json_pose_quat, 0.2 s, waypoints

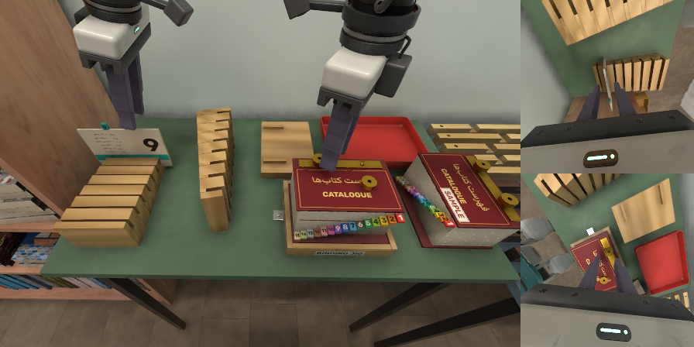R 421 -116 144, 0 0 -100, 84 -55 0, 34. L 512 230 152, 1 26 -97, -100 1 -1, 34. Base. Head 0 50. Camera 147 0 421, 64 0 -77, 0 -100 0
{"right": {"position": [0.421, -0.116, 0.144], "rotation": [0.001, 0.879, 0.476, -0.003], "gripper": 0.034}, "left": {"position": [0.512, 0.230, 0.152], "rotation": [0.096, -0.698, 0.704, 0.088], "gripper": 0.034}, "base": [0.000, 0.000, 0.000], "head": [0.001, 0.871]}

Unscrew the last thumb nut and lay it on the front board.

{"right": {"position": [0.432, -0.099, 0.142], "rotation": [0.000, 0.964, 0.264, 0.001]}, "left": {"position": [0.511, 0.230, 0.151], "rotation": [0.092, -0.703, 0.700, 0.089]}}
